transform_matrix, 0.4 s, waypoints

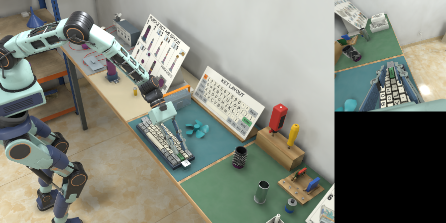R 459 -590 854, 0 -78 -63, -100 0 0, 30. Base. Camera -103 -1329 1838, 43 63 -65, 83 -56 0
matrix: 0.005 -1.000 -0.001 0.459 -0.625 -0.003 -0.780 -0.590 0.780 0.004 -0.625 0.854; gripper: 0.030
base: 0.000 0.000 0.000

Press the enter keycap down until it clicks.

matrix: 0.011 -1.000 -0.002 0.424 -0.628 -0.005 -0.779 -0.546 0.778 0.010 -0.628 0.937; gripper: 0.080
